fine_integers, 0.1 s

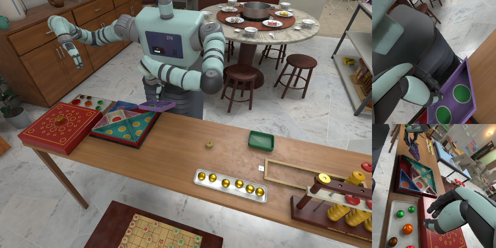R 299 -404 221, -1 0 -100, 63 77 -1, 12, tips 13 27 104, 18 52 105, 3 52 105. L 305 29 108, 32 0 -95, 95 -3 32, 0, tips 13 -33 104, 17 -45 105, 3 -44 105. Base. Camera 1030 419 727, -68 -23 -70, -32 95 -1
29855,-40399,22052,-10512,-29510,55,1191,1261,2706,10425,1771,5160,10541,309,5154,10523,30503,2915,10810,20782,20093,3403,0,1271,-3258,10422,1748,-4520,10474,276,-4391,10508,0,0,0

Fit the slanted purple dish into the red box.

29838,-40363,22083,-10513,-29515,25,1213,1260,2738,10432,1768,5141,10535,311,5095,10512,29984,-1918,10822,20544,20267,3397,37,1341,-4354,10042,1719,-4015,10304,334,-4039,10359,6,-14,0
